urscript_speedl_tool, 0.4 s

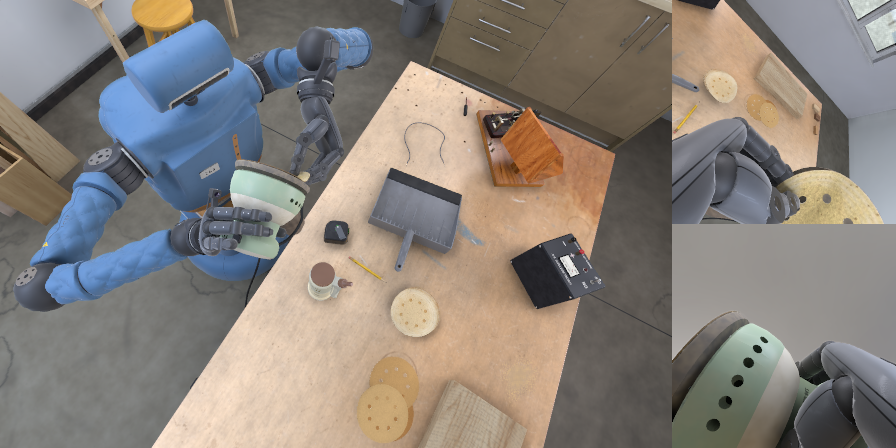R -71 487 206, 97 -22 -11, -24 -94 -25, 69, tips 14 -18 120, 26 75 128, 6 60 124, -21 133 108. L -23 495 306, -54 11 -84, -70 -61 37, 0, tips 17 -38 123, 24 -53 125, 6 -52 123, -13 -50 122. Camera 919, 7 91 40, 100 -7 0

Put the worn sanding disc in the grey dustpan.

speedl(in_tool([0.000, 0.000, 0.000, 0.00, 0.00, 0.00]), a=5) # right
rq_move(113) # right
set_thumb([0.000, 0.000, 0.000]) # right
set_index([0.000, 0.000, 0.000]) # right
set_middle([0.000, 0.000, 0.000]) # right
set_ring([0.000, 0.000, 0.000]) # right
speedl(in_tool([-0.002, 0.006, -0.004, 0.00, 0.00, 0.00]), a=5) # left
rq_move(255) # left
set_thumb([0.000, 0.000, 0.000]) # left
set_index([0.000, 0.002, -0.001]) # left
set_middle([0.000, 0.000, 0.000]) # left
set_ring([-0.001, 0.007, -0.004]) # left
